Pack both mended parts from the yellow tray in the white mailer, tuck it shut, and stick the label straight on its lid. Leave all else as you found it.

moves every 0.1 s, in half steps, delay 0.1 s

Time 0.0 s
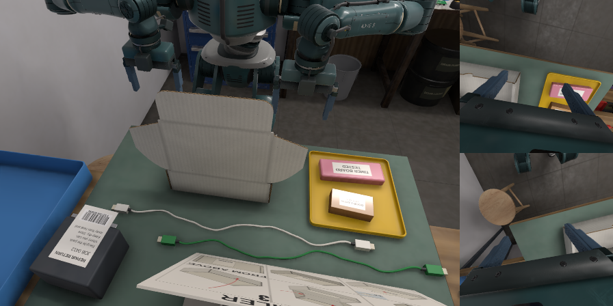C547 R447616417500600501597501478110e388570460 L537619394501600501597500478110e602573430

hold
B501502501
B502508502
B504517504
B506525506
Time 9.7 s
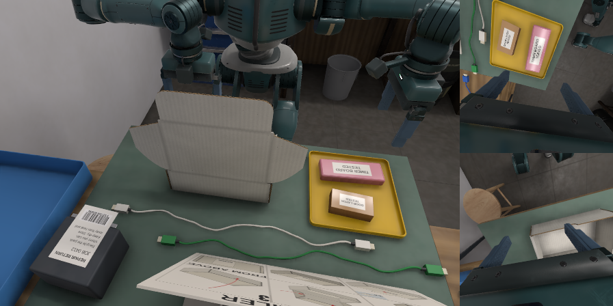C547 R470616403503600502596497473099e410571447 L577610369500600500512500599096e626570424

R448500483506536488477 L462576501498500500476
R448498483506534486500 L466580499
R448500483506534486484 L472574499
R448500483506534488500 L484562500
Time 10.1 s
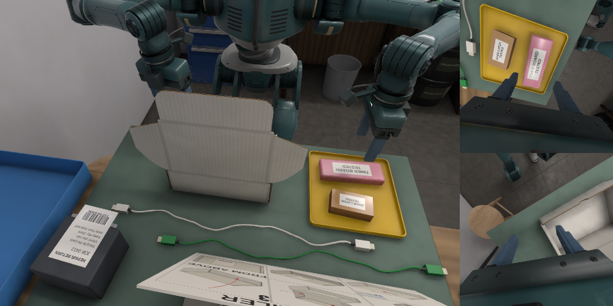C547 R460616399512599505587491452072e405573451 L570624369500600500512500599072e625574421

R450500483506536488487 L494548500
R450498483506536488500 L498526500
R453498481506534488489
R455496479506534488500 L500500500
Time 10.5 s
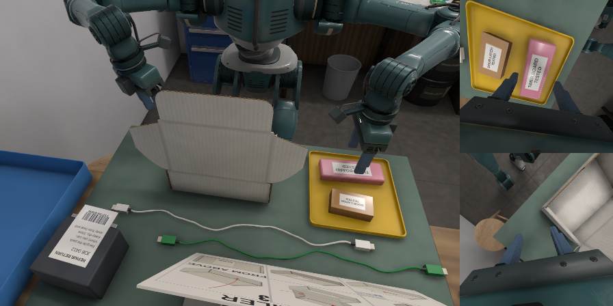C547 R448616395524597505568487428046e401576457 L568633369500600500512500599072e624578420

R457494475506534486493
R463490471506534486500
R467488467506534488495
R473486465506534488500
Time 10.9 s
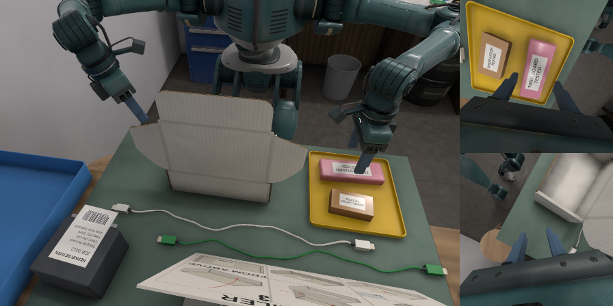C547 R441614390533594503550485415035e400577458 L568633369500600499512501599072e624578420

R477484461506536488500e508494490
R483480458506536488500e515486480
R487476454506534488500
R493474450506534486500
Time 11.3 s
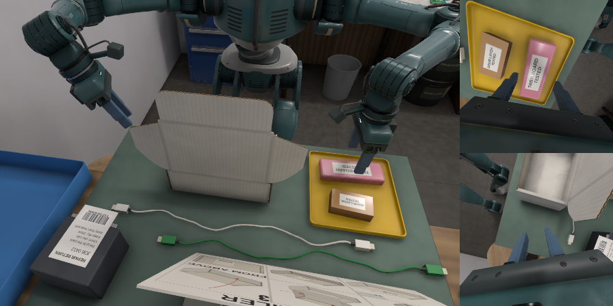C547 R436610380542591497522487403034e403575454 L568633369500600499512501599072e624578420

R496472446506536486497
R498470444506536488500
R500470446506534488500
R499472450506530488500
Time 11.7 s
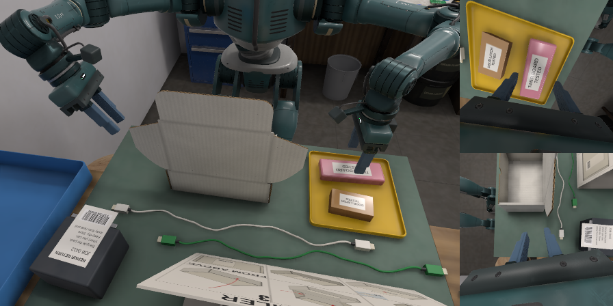C547 R436603369549587490495491400031e410573447 L568633369500600499512501599072e624578420

R499476456504528490500
R501486472
R500496490500506498500
hold
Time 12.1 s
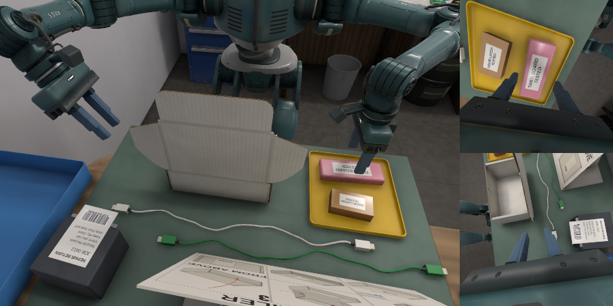C547 R436600363551585486482494402031e415572443 L568633369500600499512501599072e624578420

hold
L500518498
L502536498500502500500e498504498
L502546498
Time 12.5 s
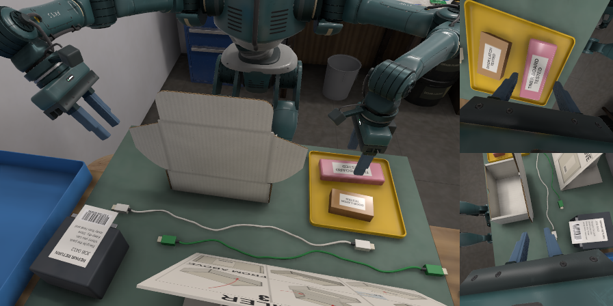C547 R436600363552584486482494402031e414572443 L569637369500600500513500599072e624579420

L502542500
L502540500
L502536500
L500522498
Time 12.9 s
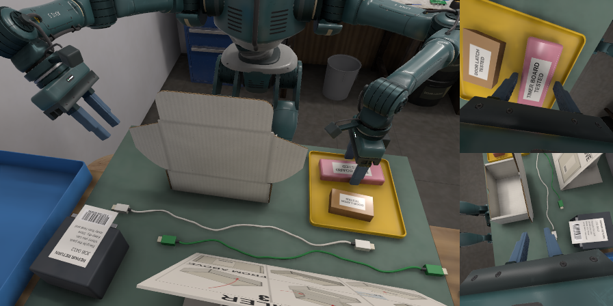C547 R436600363551585486482494402031e414572443 L569645369500600500513500599072e624581420

hold
L500500500
L500500500500500500497
hold
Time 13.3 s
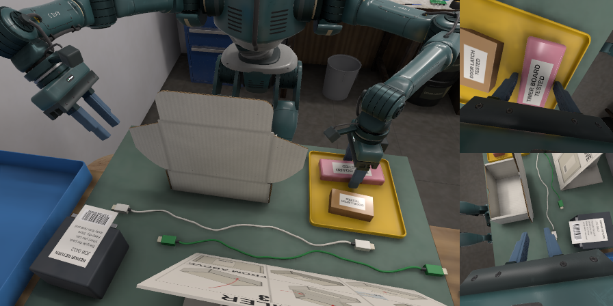C547 R436600363551585486482494402031e414572443 L569646369500600499513501599069e624582420

L500500500500500500497
hold
L500498500500500500497
L500498500
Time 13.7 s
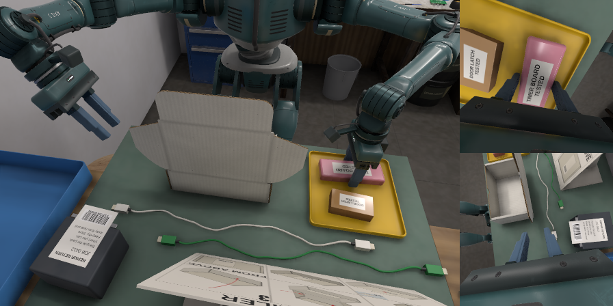C547 R436600363551585486482494402031e414572443 L569646369500600500513501599063e624582420

L500500500500500500497
hold
L500500500500500500497
hold
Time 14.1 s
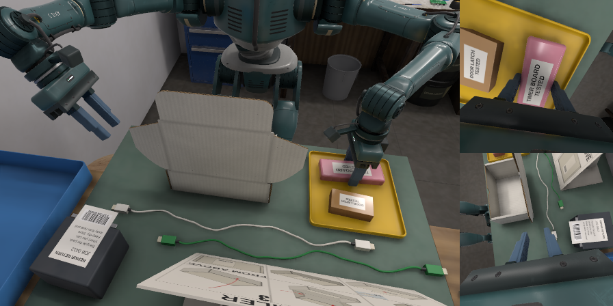C547 R436600363551585486482494402031e414572443 L569646369500600499513501599058e624582420

L500500500500500500497
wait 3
L498464500500500500497
L490430502
L464416499500502500500
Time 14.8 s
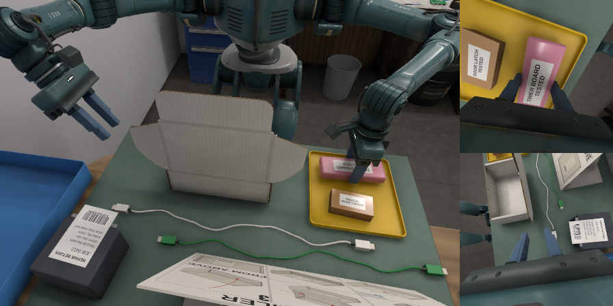C547 R436600363551585486482494402031e414572443 L568639369500600499513501599058e624579420

L438426500500504500500
L418434500500504500500
L408444501500504500500
L400460503
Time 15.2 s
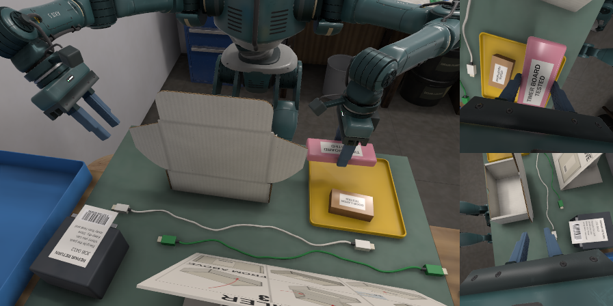C547 R436600363551585486482494402031e414572443 L552625369500600499516501599058e613574414

L396474505500502500500e421476468
L394486509500502500500
L394494511500502500500
L394502513
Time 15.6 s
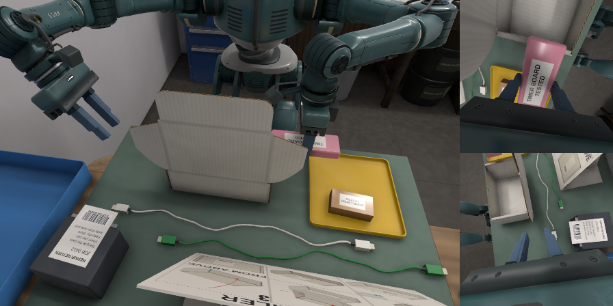C547 R436600363551585486482494402031e414572443 L530621370500600500517500598058e596570407

L394504513
L394506515
L396506513
L400506513
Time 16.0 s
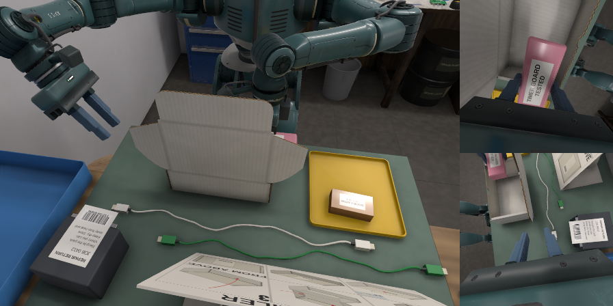C547 R436600363551585486482494402031e414572443 L508622373500600500517500598058e576571405

L408506511
L428504510
L454502507
L476500503
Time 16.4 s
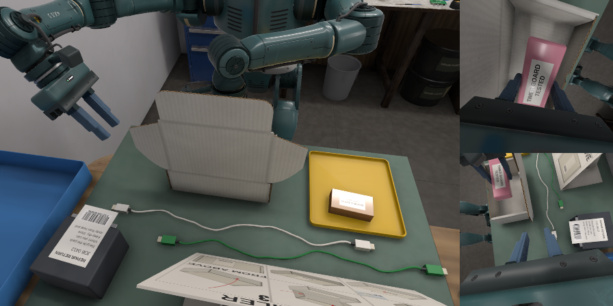C547 R436600363551585486482494402031e414572443 L493623375500600500517500598058e563571405

L492500500
hold
hold
L500528502
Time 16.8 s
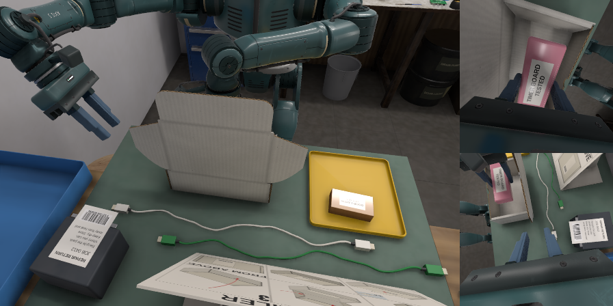C547 R436600363551585486482494402031e414572443 L491624375500600500517500598058e560572406

L496556502
L496572504
L496572504
L496564504
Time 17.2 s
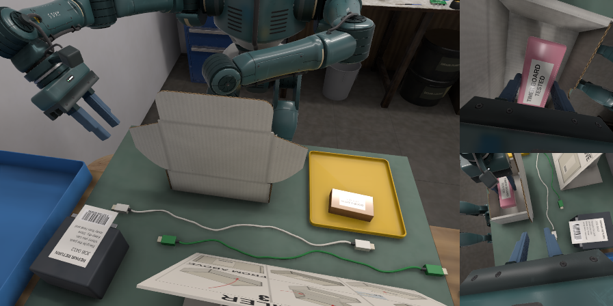C547 R436600363551585486482494402031e414572443 L490637376500600500518500598058e560578405

L498554502
L498540500
L500528500500500500513
L500514500
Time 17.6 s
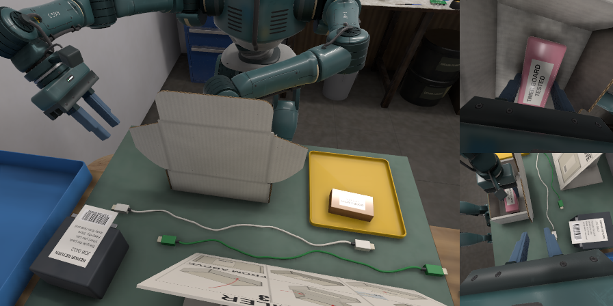C547 R436600363551585486482494402031e414572443 L490646376500600500518500598061e560583405

hold
hold
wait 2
L508468500
L518434499
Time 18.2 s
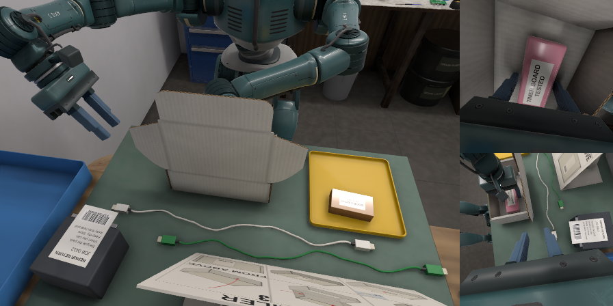C547 R436600363551584486482494402031e414572443 L490646376500600500518500598071e560582405

L526410497
L536408497
L554422494500502500500
L576444490e572462500
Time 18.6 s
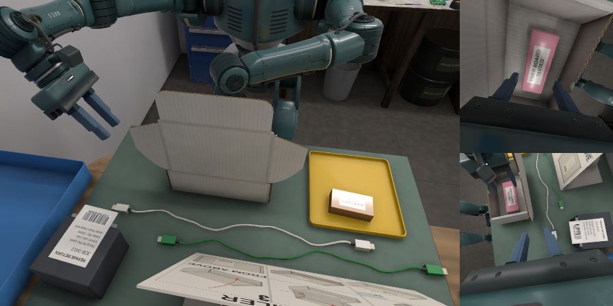C547 R436600363552584486482494402031e414572443 L497628376500600499518501598071e568573404

L594468487e584476500
L600486485502502500497
L602494485
L602496485
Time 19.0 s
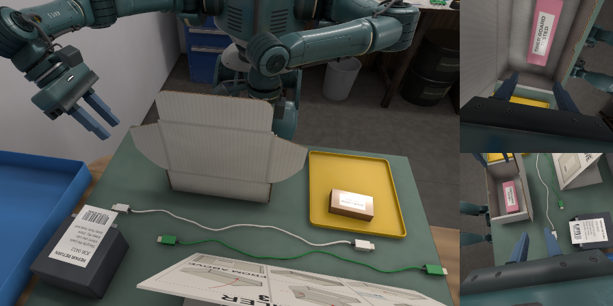C547 R436600363552584486482494402031e414572443 L516622373499600500519500598068e587570405

L603496483500502498500
L601498477
L597506467500502500500
L591516457500504500500
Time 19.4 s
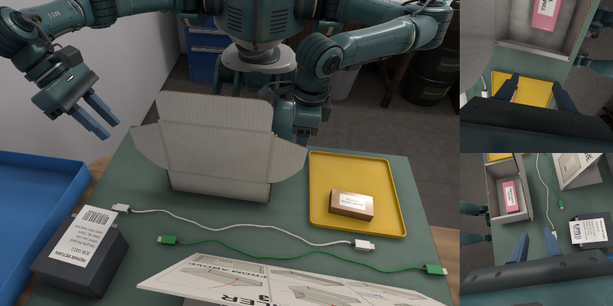C547 R436600363552584486482494402031e414572443 L538621368500600500520500598068e603571409

L580526442500506500500
L570534432500508498500
L560540428500508498500
L550540429500508500500
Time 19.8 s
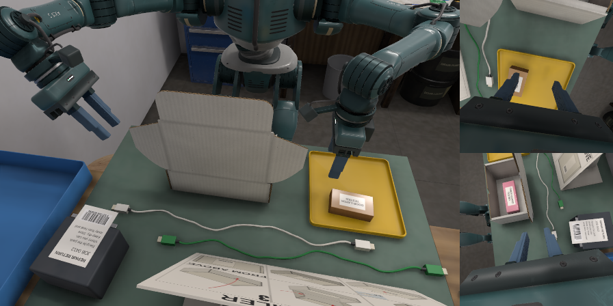C547 R436600363551585486482494402031e414572443 L554627356500600500525500597068e606576410

L540532443500506500500
L529522459498506500500
L515512476
hold
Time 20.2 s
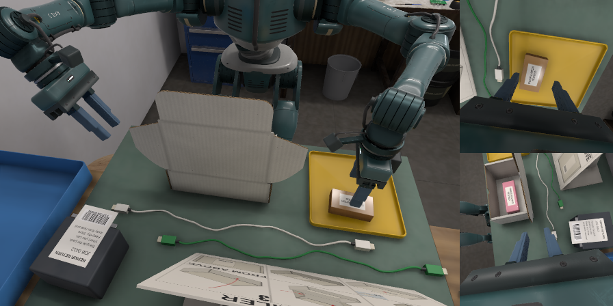C547 R436600363551585486482494402031e414572443 L562633345499600500529500596068e604579408

hold
hold
hold
L498516500
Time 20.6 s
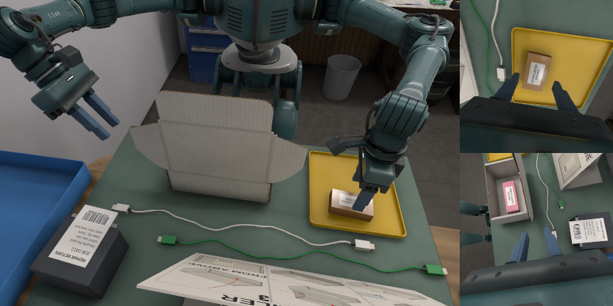C547 R436600363551585486482494402031e414572443 L562634345500600499529501596068e603579408

L498532498
L500542498
L500540498
L500540500
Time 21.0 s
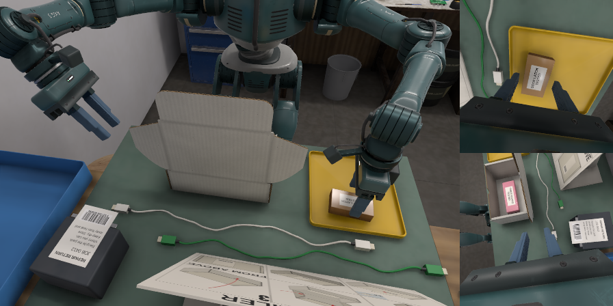C547 R436600363551585486482494402031e414572443 L562641344500600500529500596068e603582408

L498534498
L498520500
hold
L500500500
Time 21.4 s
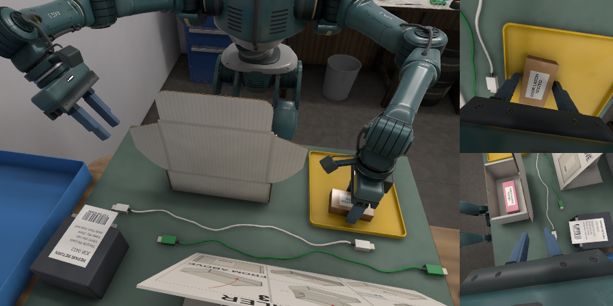C547 R436600363551585486482494402031e414572443 L562646344500600499529501596068e603584408

L500500500500500500497
L500500500
L500500500500500500497
hold
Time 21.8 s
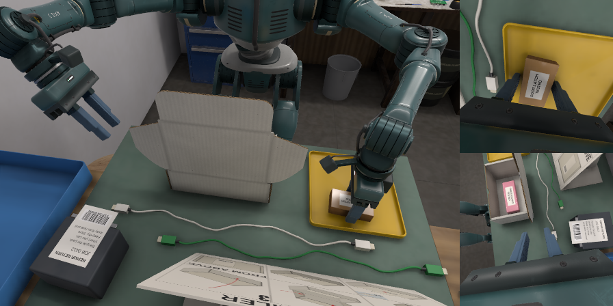C547 R436600363551585486482494402031e414572443 L562646344500600499529501596062e603584408

L500500500500500500497
hold
L500498500500500500497
hold
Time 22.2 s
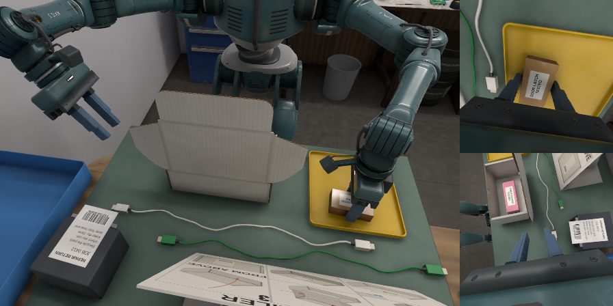C547 R436600363551585486482494402031e414572443 L562646344500600499529501596056e603584408

L500500500500500500497
hold
L500500500500500500497
L500500500
L500500500500500500497
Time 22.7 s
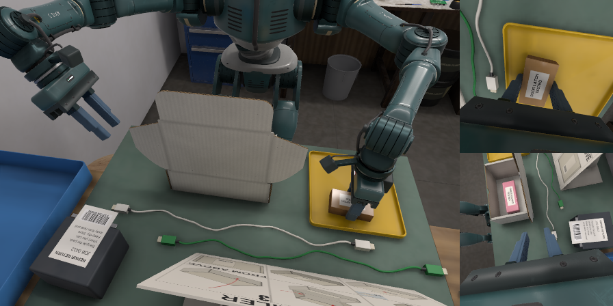C547 R436600363551585486482494402031e414572443 L562646344500600499529501596051e603584408

hold
L500500500500500500497
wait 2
L498462504
L494428512500498500500e506460502
L475416533500496500500e512450508
L458428561500494500500e520462511
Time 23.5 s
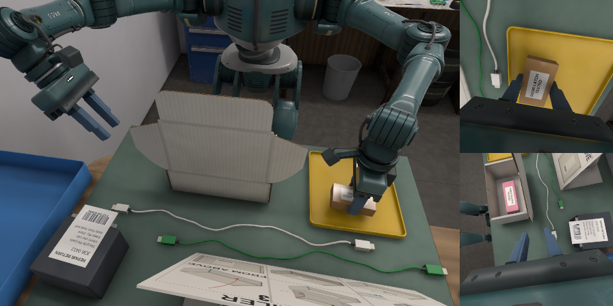C547 R436600363552584486482494402031e414571443 L561636346500600499528501596051e604578409

L448440577502492500500e520470513
L442446580500490500500
L430458576500490500500
L416466566502492500500
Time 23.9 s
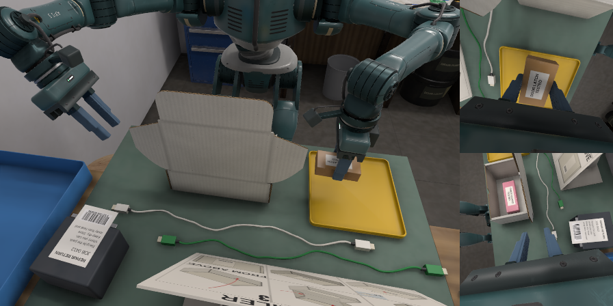C547 R436600363551585486482494402031e414572443 L549624362500600499523501597051e607572411

L403480549502494500500
L393492537
L389500525
L389504517
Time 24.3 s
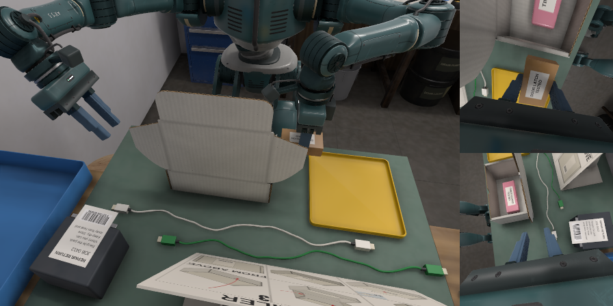C547 R436600363551585486482494402031e414572443 L529620371500600500519500598051e593570407

L388506515500498500500
L388506515
L392506513
L400506511
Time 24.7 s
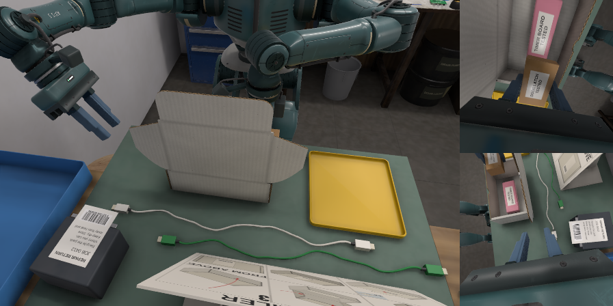C547 R436600363551585486482494402031e414572443 L505622374501600500518500598051e571570405

L422504510
L446502508
L476500503
L492500500
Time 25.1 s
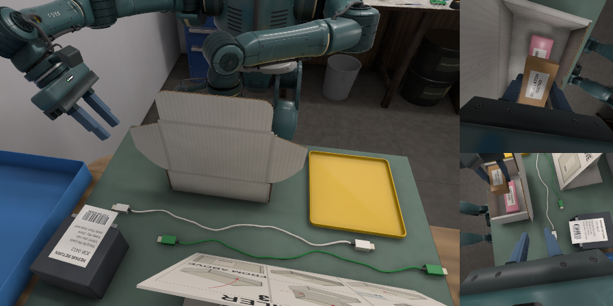C547 R436600363551585486482494402031e414572443 L490623376501600500518500598051e559571406

L500500498
hold
L502504500
L502524498
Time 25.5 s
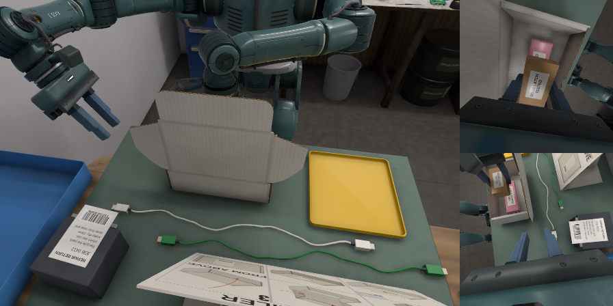C547 R436600363551585486482494402031e414572443 L490623376500600500518500598051e559571406

L504546498
L506560498
L504560498
L502550498
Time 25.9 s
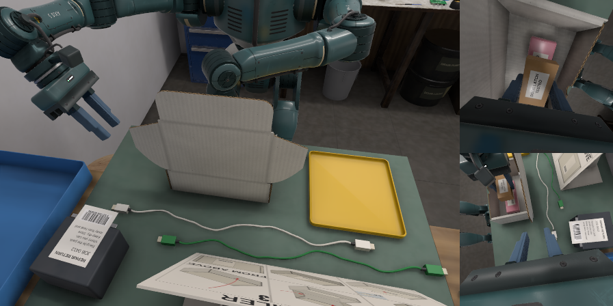C547 R436600363551585486482494402031e414572443 L491634376500600500518500598051e560577405

L502538498
L502528500
L500522500500500500515
L500512500
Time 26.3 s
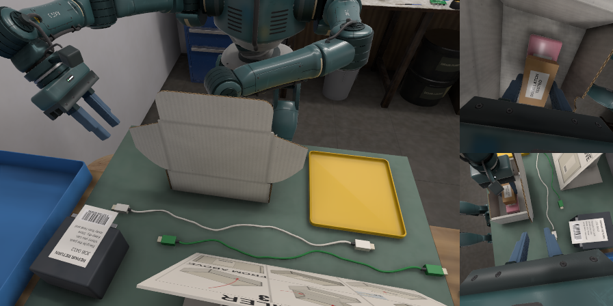C547 R436600363551585486482494402031e414572443 L491641376500600500518500598057e561580405

hold
L500500500
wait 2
L508468500
L516434500e518460501
